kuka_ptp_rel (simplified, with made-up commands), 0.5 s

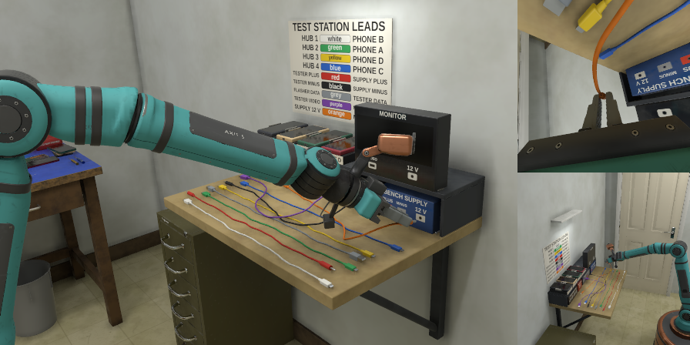R joints 19 14 102 -56 15 63, 880 -325 83, 70 -46 -55, 55 84 0, 10. Camera 67 -878 535, 59 74 -33, 77 -64 -7

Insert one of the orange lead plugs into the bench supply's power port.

PTP_REL {A1 0.74, A2 0.23, A3 -0.12, A4 49.46, A5 -4.48, A6 -54.42}
GRIP(0.4)
